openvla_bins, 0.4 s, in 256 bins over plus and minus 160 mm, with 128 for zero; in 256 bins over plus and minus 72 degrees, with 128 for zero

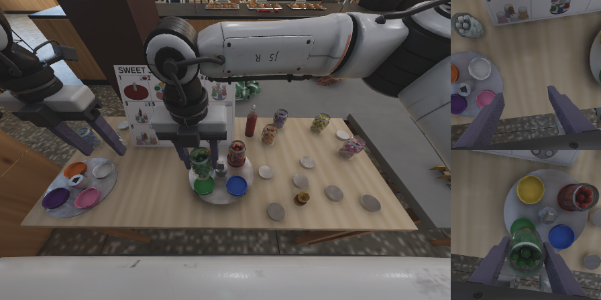R -62 35 393, 0 61 79, 100 0 0, 57. L -314 -1 389, 0 61 80, 100 0 0, 76. Base. Head 0 53. Camera 499, 0 -60 -80

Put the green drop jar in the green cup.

124 157 164 128 128 128 94 128 128 128 128 128 128 152 128 128 128 128 128
